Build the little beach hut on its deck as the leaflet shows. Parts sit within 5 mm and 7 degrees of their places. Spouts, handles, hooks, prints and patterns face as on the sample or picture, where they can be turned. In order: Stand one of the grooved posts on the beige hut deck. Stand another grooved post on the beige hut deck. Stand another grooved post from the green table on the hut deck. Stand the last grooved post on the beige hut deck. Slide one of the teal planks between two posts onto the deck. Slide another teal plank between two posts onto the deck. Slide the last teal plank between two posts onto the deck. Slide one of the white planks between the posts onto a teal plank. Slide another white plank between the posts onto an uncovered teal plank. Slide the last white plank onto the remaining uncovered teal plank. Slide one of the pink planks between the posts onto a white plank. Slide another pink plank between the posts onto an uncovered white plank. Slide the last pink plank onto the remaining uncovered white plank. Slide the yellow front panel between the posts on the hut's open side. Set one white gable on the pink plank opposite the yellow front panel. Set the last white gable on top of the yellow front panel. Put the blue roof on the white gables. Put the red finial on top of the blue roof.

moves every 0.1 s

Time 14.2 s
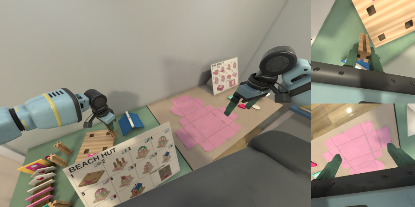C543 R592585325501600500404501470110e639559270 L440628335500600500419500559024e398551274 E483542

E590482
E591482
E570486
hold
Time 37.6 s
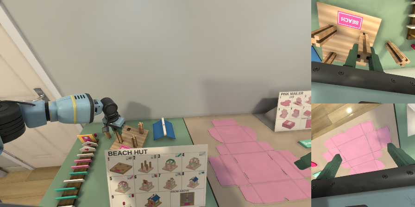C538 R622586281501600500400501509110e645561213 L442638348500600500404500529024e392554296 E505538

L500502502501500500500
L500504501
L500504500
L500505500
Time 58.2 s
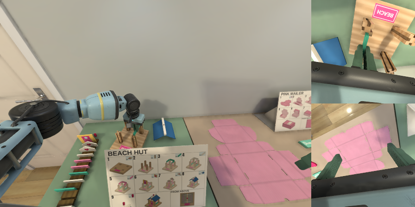C538 R622586281501600500400501509110e644560213 L470634351500600499404500529005e411560305 E505538

L500509500
L500517500
L501524500
L500529500
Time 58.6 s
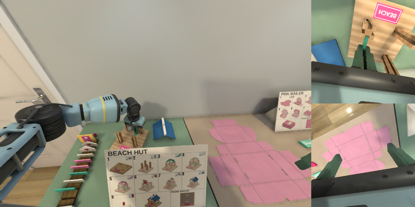C538 R622586281501600500400501509110e644560213 L470641351500600499404500529005e413564304 E505538

L500531500
L500530500
L500527501
L500520500e505507499
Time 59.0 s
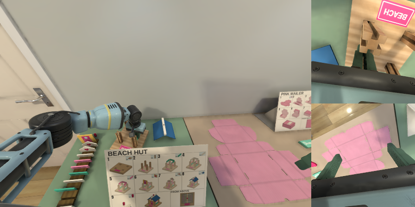C538 R622586281501600500400501509110e644560213 L470654351500600499404500529005e416571304 E505538

L500512500501500500515e503503499
L500504501
hold
L500501499
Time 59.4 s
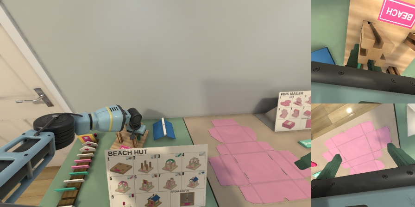C538 R622586281501600500400501509110e644561213 L470658351500600500404500529020e417572304 E505538

hold
hold
L500494500
L500486500500501500500
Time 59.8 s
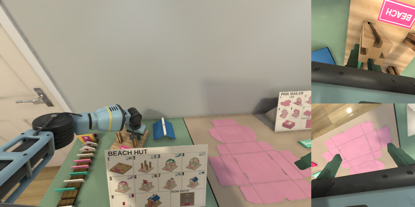C538 R622586281501600500400501509110e644560213 L470656351500600500404500529020e417572304 E505538

L500473500500504500500
L500462500500507500500
L499453500500510500500e489474502
L497449498499513500500e487471501
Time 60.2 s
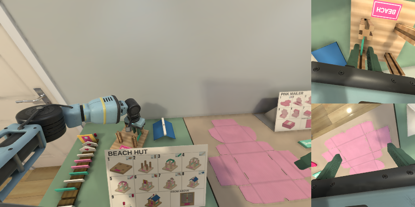C538 R622586281501600500400501509110e644561213 L470638351500600501409500541020e412564304 E505538

L486454493499516500500e477474496
L473465487499517500500e467480490
L461483483500516500500e460488483
L454500480500515500500e457496478
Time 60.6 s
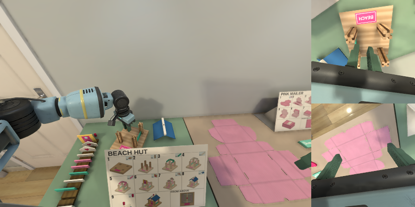C538 R622586281501600500400501509110e644561213 L456626345500600500421500562020e399555300 E505538

L451510477499514500500e457501474
L452512476499513500500e459502471
L453511474500513500500e461501469
L455512472500513500500e464502467
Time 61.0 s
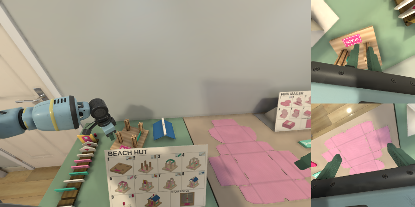C538 R622586281501600500400501509110e644560213 L435631333500600500436500577020e380555287 E505538

L457511469500513500500e466500464
L459510466500512500500
L460512462499513500500
L463511460499513500500
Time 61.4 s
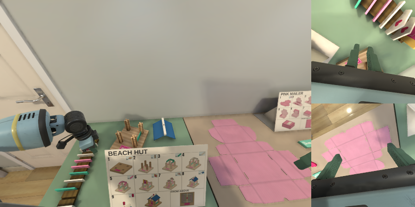C538 R622586281501600500400501509110e644561213 L417636318501600499452501588020e366555270 E505538

L465509460500512500500
L466509459500512501500
L466509458500513501500
L466509457500513500500
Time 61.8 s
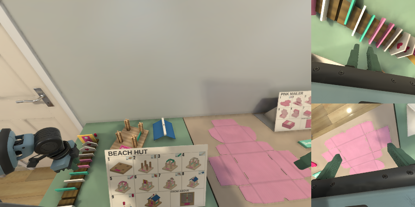C538 R622586281501600500400501509110e644561213 L402640300500600500470500596020e356554249 E505538

L466509458500512500500
L468511460500512500500
L477520471499512500500
L486528483499511500500
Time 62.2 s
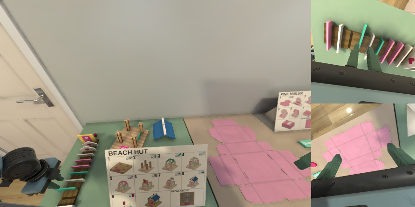C538 R622586281501600500400501509110e644561213 L390647285501600499488501599020e353551232 E505538

L493525494500508500500
L498517498
L500508500
L501502500500500500500
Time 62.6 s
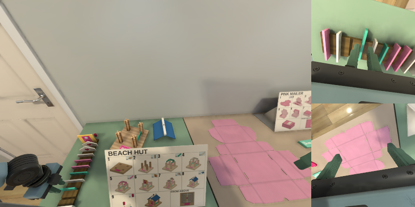C538 R622586281501600500400501509110e644561213 L389654284501600499493501600020e353552233 E505538

L500500500
hold
L500501500
L500504500
L499508500
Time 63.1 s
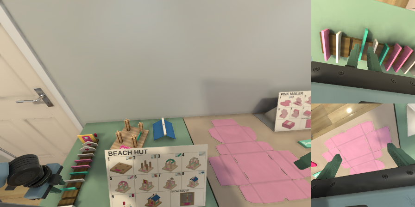C538 R622586281501600500400501509110e644561213 L389655284501600499493501600020e353553234 E505538

L499514500
L499519500
L500516500
L500511500
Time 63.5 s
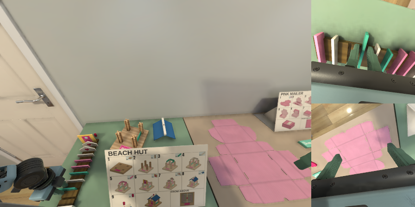C538 R622586281501600500400501509110e644561213 L389662284501600499493501600020e354555238 E505538

hold
hold
L499500500
L500500500500500500480
L500500500
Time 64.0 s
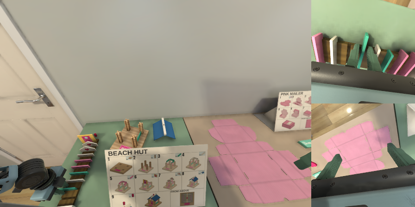C538 R622586281501600500400501509110e644561213 L389662284501600499493501600019e354555239 E505538

hold
hold
hold
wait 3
L500495500
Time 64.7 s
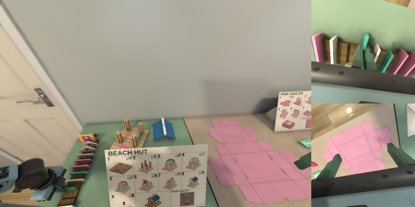C538 R622586281501600500400501509110e644561213 L389662284501600499493501600005e354555239 E505538

L500487500
L500476500500501500500
L502467501500503500500e498493480
L508463510500504500500e500496488
